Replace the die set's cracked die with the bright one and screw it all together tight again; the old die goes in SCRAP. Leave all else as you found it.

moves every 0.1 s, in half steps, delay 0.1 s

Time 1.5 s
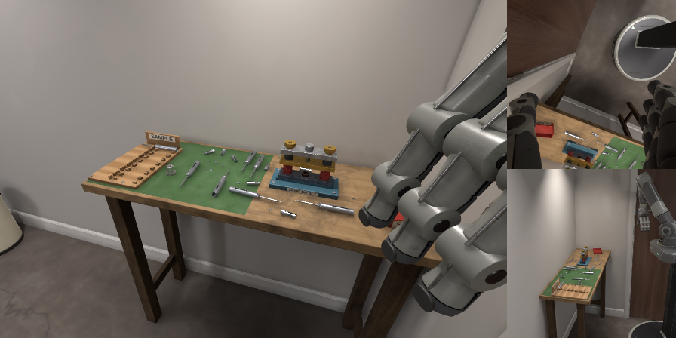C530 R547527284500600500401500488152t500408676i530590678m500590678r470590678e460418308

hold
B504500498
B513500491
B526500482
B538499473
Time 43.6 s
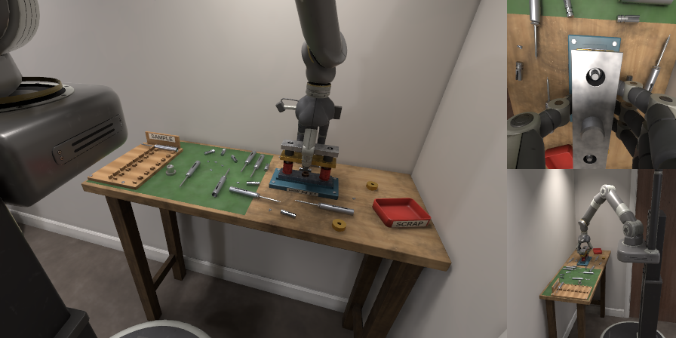C530 R542581415500600500527500596038t500469675i530530678m500530678r470530678e494438366

R502412498
R503430488
R506454472
R513470453
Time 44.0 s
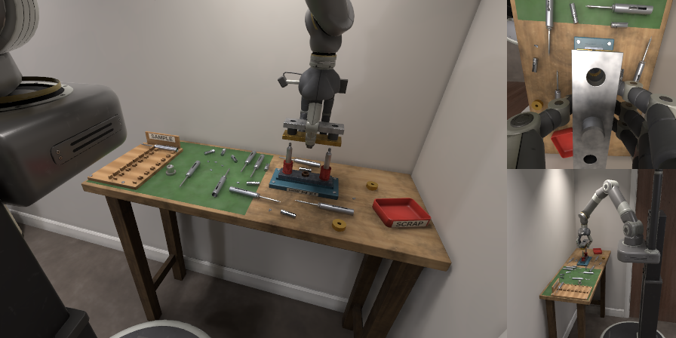C530 R542566414500600500527500596038t500469675i530530678m500530678r470530678e489430362

R516486437
R520504423
R521520415
R523534411
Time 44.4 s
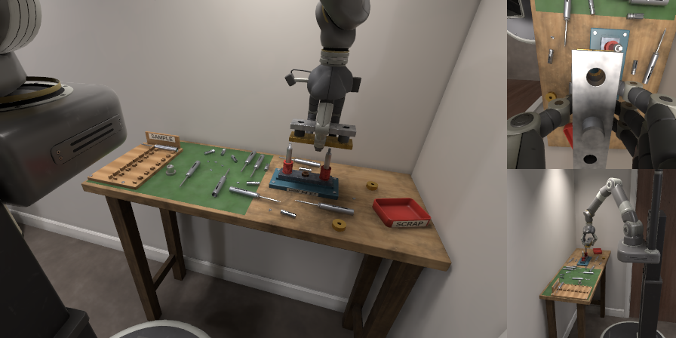C530 R546566399500600500527500596038t500469675i530530678m500530678r470530678e491429354

R523544415
R522550421e536528464
R518556427
R514564435
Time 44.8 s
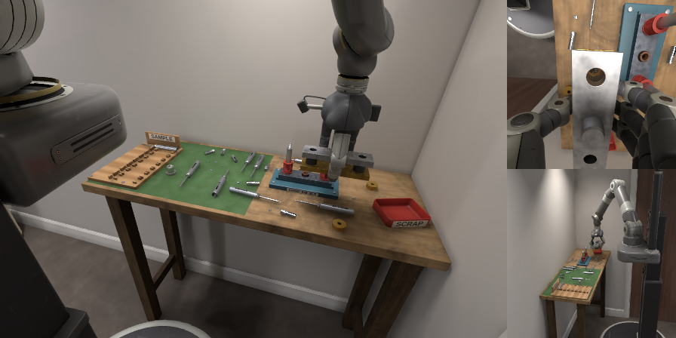C530 R552580379499600500527500596038t500469675i530530678m500530678r470530678e499435346

R513566445
R510560461
R507552474
R501538486
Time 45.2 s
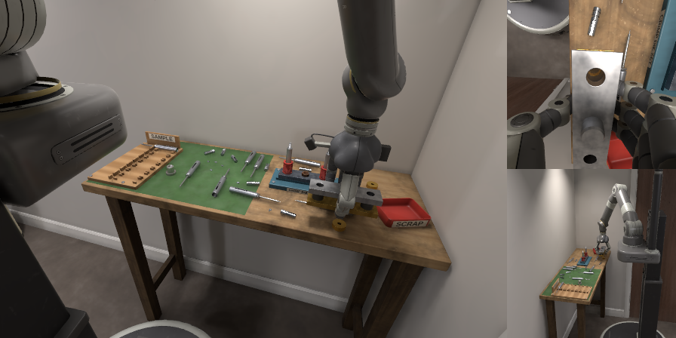C530 R555596369499600500527500596038t500469675i530530678m500530678r470530678e506445343

R500524494
R500514498
R498506498
R498498500
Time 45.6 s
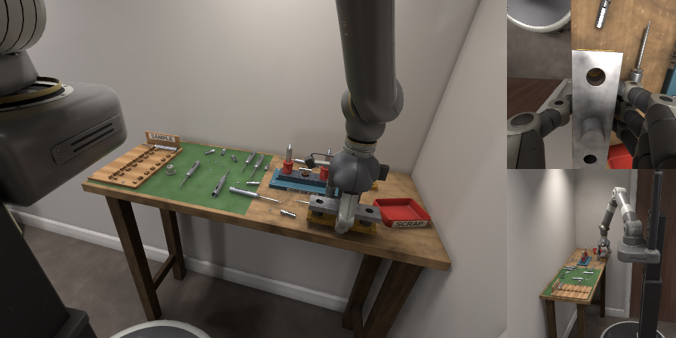C530 R555602369499600500527500596038t500469675i530530678m500530678r470530678e509449344

hold
hold
hold
R500500498t500516495i500490498m500490498r500490498
Rt500503500i500498500m500498500r500498500
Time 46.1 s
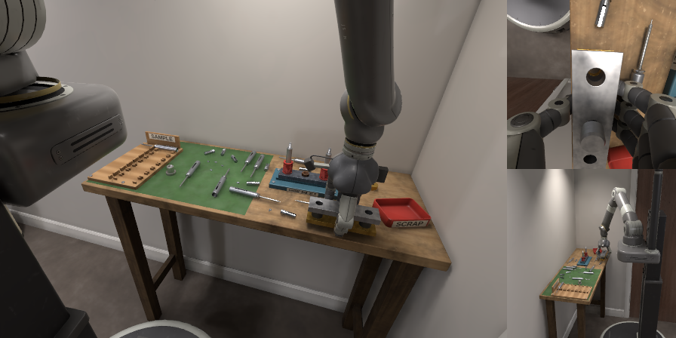C530 R555602369500600500527500596038t500469675i530530678m500530678r470530678e509449344

R498498498t500499500i500501500m500501500r500501500
Rt500498500i500502500m500502500r500502500
Rt500497500i500504500m500504500r500504500
Rt500494500i500506500m500506500r500506500
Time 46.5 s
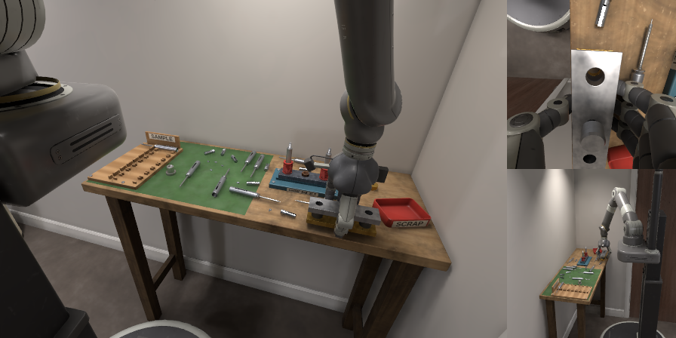C530 R555602369500600500527500596043t500466676i530533678m500533678r470532678e509449344

Rt500492500i500507500m500507500r500507500
Ri500505500m500505500
hold
Rr500501500
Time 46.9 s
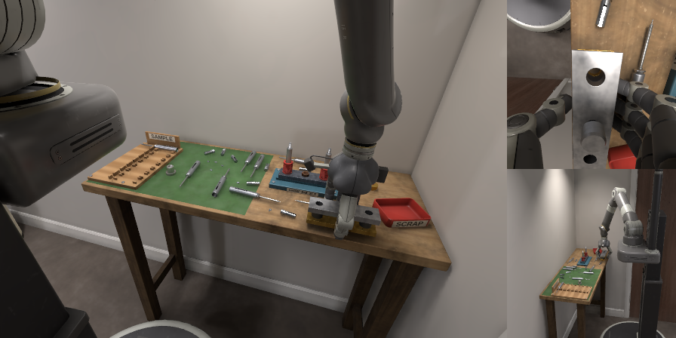C530 R555602368500600500527500596057t500459676i530539678m500539678r470540678e509449344

hold
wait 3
R500492500
R500474500
R500452502
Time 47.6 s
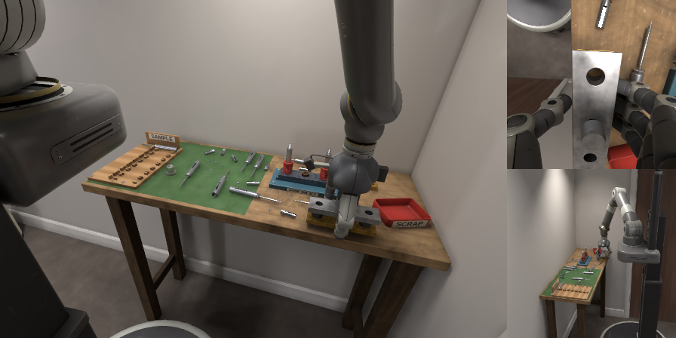C530 R555600368500600500527500596058t500459676i530540678m500539678r470540678e508447344

R498424508
R493408518t500501500i500499500m500499500r500499500
R490406535t500505499i500497499m500497499r500497499
R487414551t500502500i500499500m500499500r500499500
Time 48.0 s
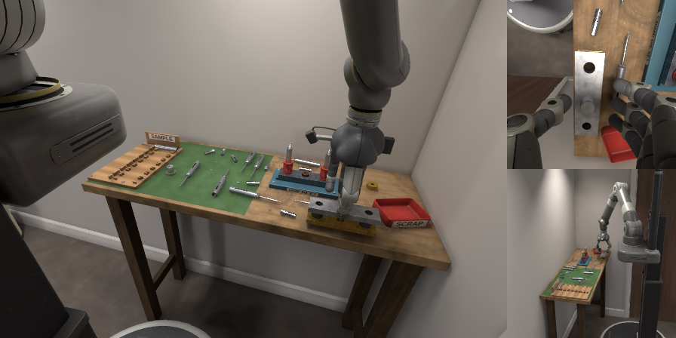C530 R553581373500600500527499596056t500459676i530539678m500539678r470539678e499435343

R484422565t500501500r500499500
R478432575
R477444583t500499500
R475462592
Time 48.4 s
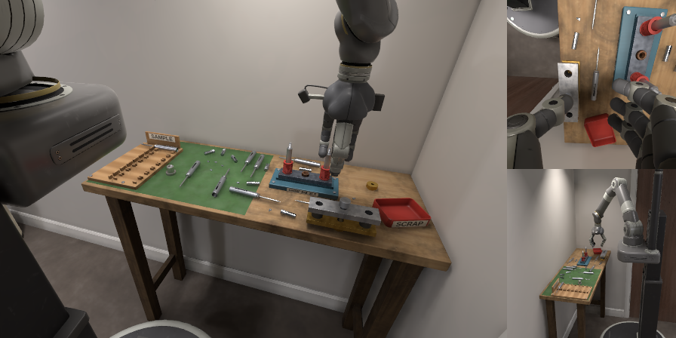C530 R549566389500600500527500596055t500461675i530539678m500539678r470538678e491427349

R475486596
R475514594e505520546
R479546581
R484570565
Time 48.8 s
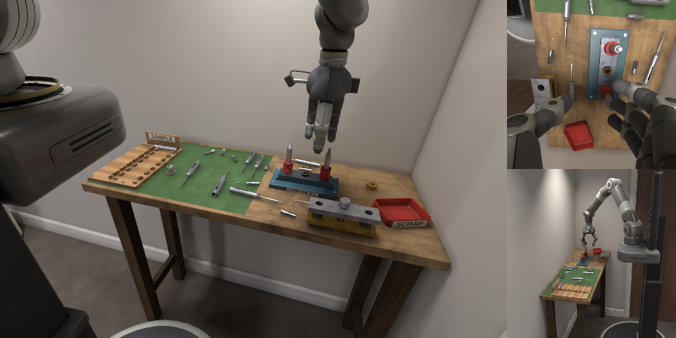C530 R543571410499600500528500596055t500460675i530539678m500539678r470538678e491431360

R487588545
R491596527
R497600512
R500588504
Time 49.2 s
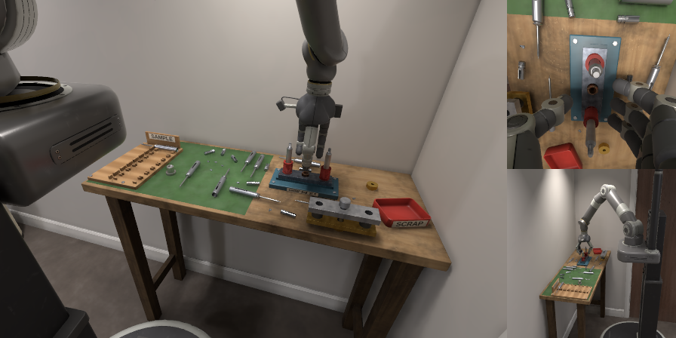C530 R542592416499600500527501596055t500460675i530539678m500539678r470538678e498445370

R500564498
R500538498t500506500i500493500m500493500r500493500
R500516500t500511500i500488500m500488500r500488500
R500504500t500507500i500493500m500493500r500494500
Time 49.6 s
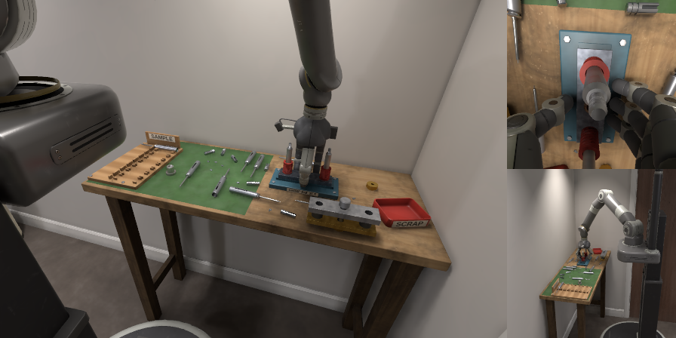C530 R542599416500600500527500596042t500466676i530531678m500531678r470531678e501451372

Rt500506499i500497499m500497499r500497499
Rt500514496i500494498m500494498r500494498
Rt500525491i500488496m500488496r500487496
Rt500526490i500486496m500486496r500486496
Rt500527490i500484496m500484496r500484496
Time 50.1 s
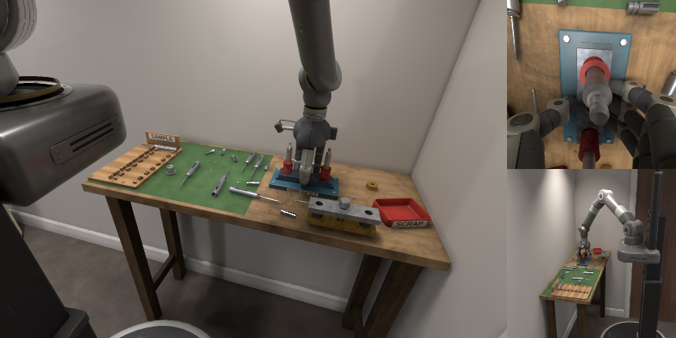C530 R542599415500600500527500596038t500469675i530530678m500530678r470530678e501451372

hold
hold
Rm500485496
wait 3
R498484500
R498466500
R500440502
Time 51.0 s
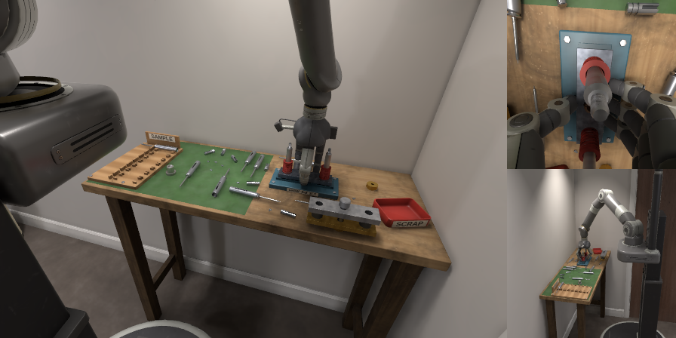C530 R542596415500600500527500596038t500469675i530530678m500530678r470530678e500449371

R500416500
R500402500
R500400500
R500410500
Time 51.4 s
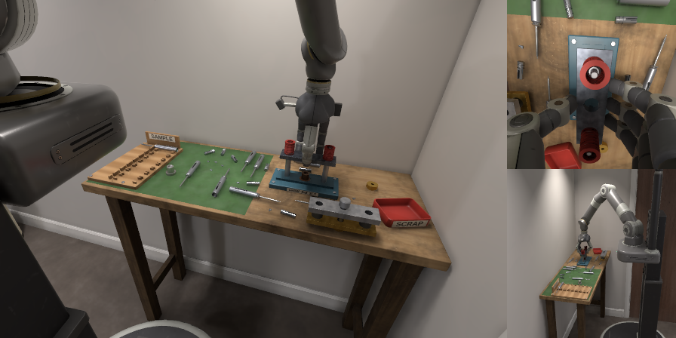C530 R542577416500600500527500596038t500469675i530530678m500530678r470530678e493437367

R502424500
R512444497
R530458498e503496484
R556466497
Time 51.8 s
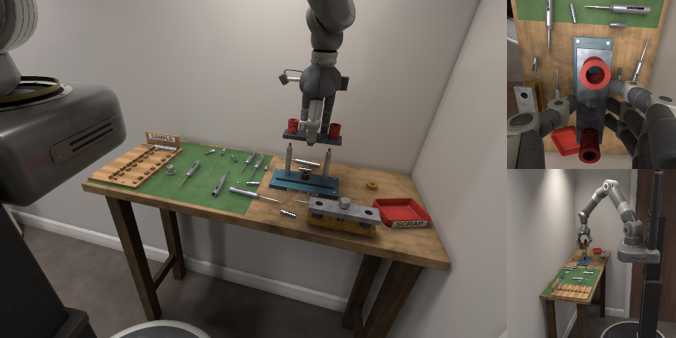C530 R545565415500600500527500596038t500469675i530530678m500530678r470530678e490432363

R578474494
R592484495
R598498494
R600514494
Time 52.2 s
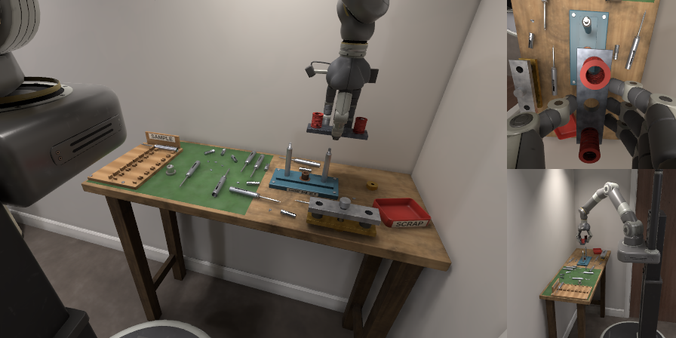C530 R564562414499600500527500596038t500469675i530530678m500530678r470530678e498441363

R596528493
R588544493
R578558496
R564574496
